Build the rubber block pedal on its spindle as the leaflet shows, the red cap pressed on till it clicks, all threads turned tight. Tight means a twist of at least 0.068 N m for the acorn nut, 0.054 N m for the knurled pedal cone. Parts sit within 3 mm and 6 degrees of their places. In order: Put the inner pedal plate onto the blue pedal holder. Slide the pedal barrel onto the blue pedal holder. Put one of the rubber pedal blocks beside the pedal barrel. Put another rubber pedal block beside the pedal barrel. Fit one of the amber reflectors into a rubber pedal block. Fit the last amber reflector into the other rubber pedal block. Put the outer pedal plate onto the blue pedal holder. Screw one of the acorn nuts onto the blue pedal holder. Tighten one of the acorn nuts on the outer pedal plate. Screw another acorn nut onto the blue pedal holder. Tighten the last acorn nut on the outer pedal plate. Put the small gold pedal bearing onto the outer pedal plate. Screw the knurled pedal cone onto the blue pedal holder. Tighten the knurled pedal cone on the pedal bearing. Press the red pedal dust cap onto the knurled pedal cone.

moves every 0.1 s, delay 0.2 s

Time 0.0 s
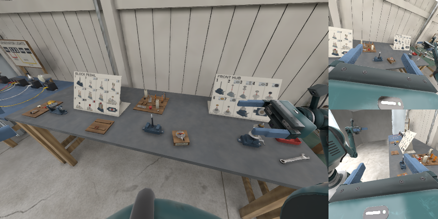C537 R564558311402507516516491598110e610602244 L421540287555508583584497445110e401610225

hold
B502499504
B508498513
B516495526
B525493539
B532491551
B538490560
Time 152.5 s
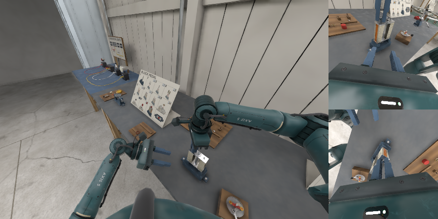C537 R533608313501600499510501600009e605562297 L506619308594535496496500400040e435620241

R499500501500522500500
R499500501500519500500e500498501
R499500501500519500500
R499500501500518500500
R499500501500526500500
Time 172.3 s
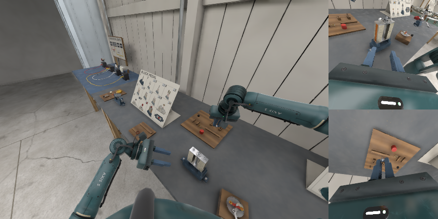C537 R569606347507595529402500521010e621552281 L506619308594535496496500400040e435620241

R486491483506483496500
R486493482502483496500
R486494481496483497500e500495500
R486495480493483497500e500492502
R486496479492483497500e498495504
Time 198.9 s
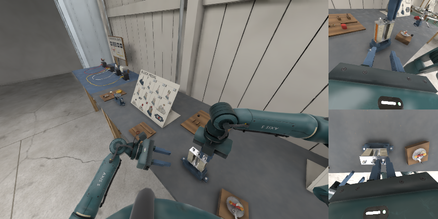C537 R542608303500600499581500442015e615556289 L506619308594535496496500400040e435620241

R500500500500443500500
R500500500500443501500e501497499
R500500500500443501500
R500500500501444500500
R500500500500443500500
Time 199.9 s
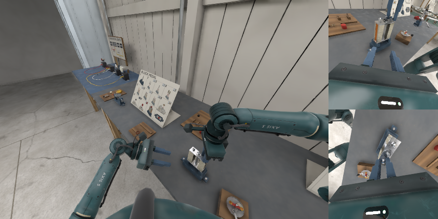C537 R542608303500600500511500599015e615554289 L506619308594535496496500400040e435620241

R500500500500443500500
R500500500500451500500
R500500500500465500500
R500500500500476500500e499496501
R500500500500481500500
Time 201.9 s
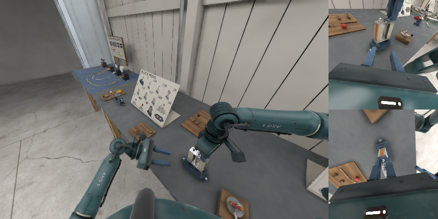C537 R542608303500600499420499440012e615553289 L506619308594535496496500400040e435620241

R500500500500507500500
R500500500500519500500e501496500
R500500500500533500500
R500500500500545500500
R500500500500552500500
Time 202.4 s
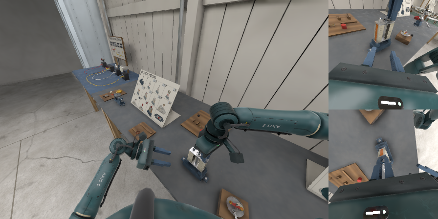C537 R542608303499600499413499451009e615553289 L506619308594535496496500400040e435620241

R500500500500555500500
R500500500500556500500
R500500500500555500500
R500500500500555500500e501499500
R500501500500555500500
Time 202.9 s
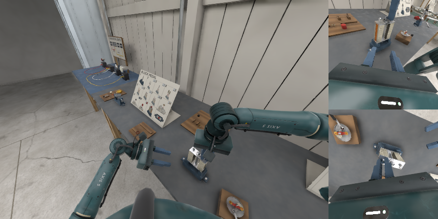C537 R542608303500600500408500540009e615554289 L506619308594535496496500400040e435620241

R500501500500555500500
R500501500499556500500
R500501500499556500500
R500501500500555500500e500500500
R500501500500549500500
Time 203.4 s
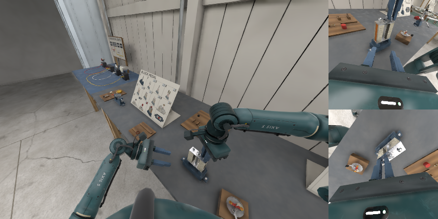C537 R542608303500600500485500599009e615555289 L506619308594535496496500400040e435620241

R500500500500535500500
R500500500500523500500
R500500500500518500500
R500500500500518500500
R500500500500519500500
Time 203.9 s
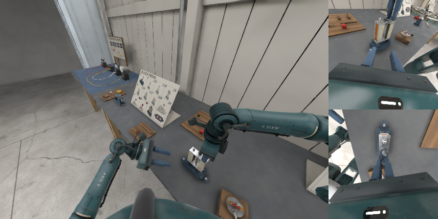C537 R542608303500600499556501583009e615555289 L506620308594535496496500400040e435620241

R500501500500525500500
R500501500500539500500
R500501500500550500500e500501500
R500501500500555500500
R500501500500555500500
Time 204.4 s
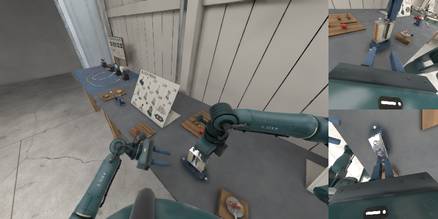C537 R542609303500600499588500548009e615557288 L506620308594535496496500400040e435620241

R500501500500555500500
R500501500500555500500e500501500
R500501500500555500500
R500501500500555500500
R500501500500556500500
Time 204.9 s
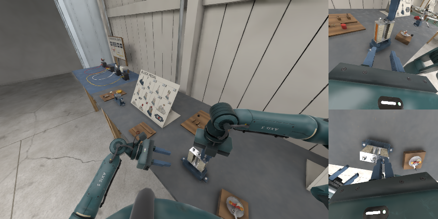C537 R542608303500600500588500452009e615557288 L506619308594535496496500400040e435620241

R500501500500549500500e500500500
R500501500500535500500
R500501500500521500510
R500501500500509500506
hold
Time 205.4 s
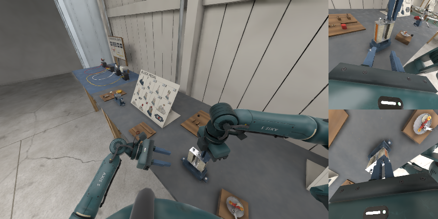C537 R542609303500600500519500402009e615558288 L506619308594535496496500400040e435620241

hold
R500500500500491500500
R500500500500474500500
R500500500500458500500
R500500500500449500500
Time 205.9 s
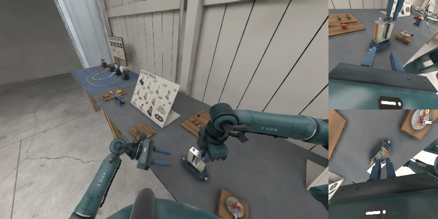C537 R542609303500600500515500401015e615558288 L506619308594535496496500400040e435620241

R500500500500445500500
R500500500500444500500e500495501
R500500500500443500500
R500500501500443500500
R500500501500443500500
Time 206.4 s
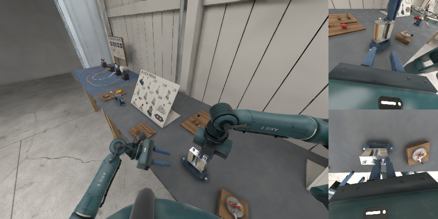C537 R542609303500600499587500451015e615557288 L506619308594535496496500400040e435620241

R500500500501443500500
R500499500501443500500
R500499500500443500500e499495501
R500500500500443500500
R500500500500443500500
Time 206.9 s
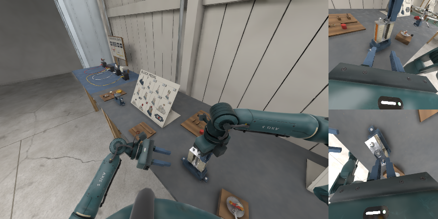C537 R542608303500600500587500550015e615556288 L506619308594535496496500400040e435620241

R500500500500443500500
R500500500500444500500
R500500500500444500500
R500500500500443500500e500494501
R500500500500443500500
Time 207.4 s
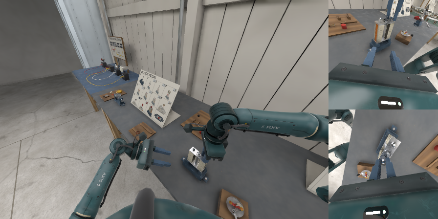C537 R542608303500600500501500600015e615555289 L506619308594535496496500400040e435620241

R500500500500443500500
R500500500500443500500
R500500500500443500500
R500500500500443500500
R500500500500443500500
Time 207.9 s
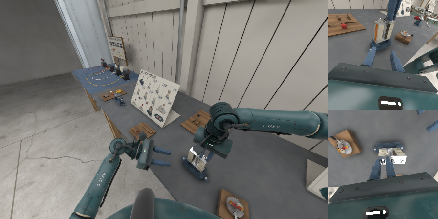C537 R542608303500600500420500560015e615553289 L506619308594535496496500400040e435620241

R500500500500445500500
R500500500500450500500e499495501
R500500500500462500500
R501500500500480500500
R501500500
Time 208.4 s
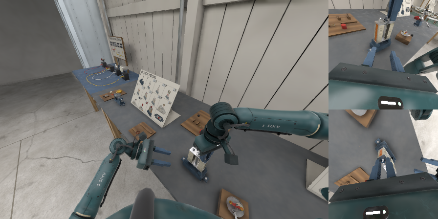C537 R542608303499600499410499456015e615553289 L506619308594535496496500400040e435620241

hold
hold
R500500500501501500485
hold
R500500500500500500500
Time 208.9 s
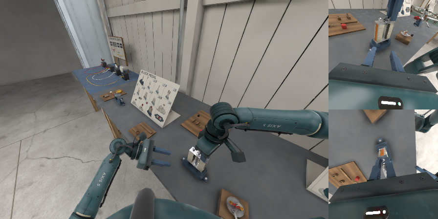C537 R542608303499600499419499441015e616552289 L506619308594535496496500400040e435620241

hold
R500500500500506500500
R500500500500519500500
R500500500500533500500
R500500500499546500500
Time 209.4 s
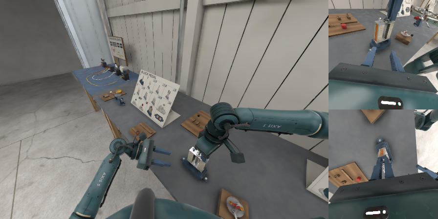C537 R542608303499600500416500446009e616552289 L506619308594535496496500400040e435620241

R500500500499554500500
R500500500500557500500
R500500500500557500500e500500500
R500500500500557500500
R500500500500557500500
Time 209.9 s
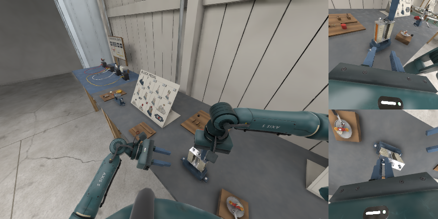C537 R542608303500600500405500533009e615554289 L506619308594535496496500400040e435620241

R500500500500557500500
R500500500500557500500e501499500
R500500500500557500500
R500500500500557500500
R500500500500558500500
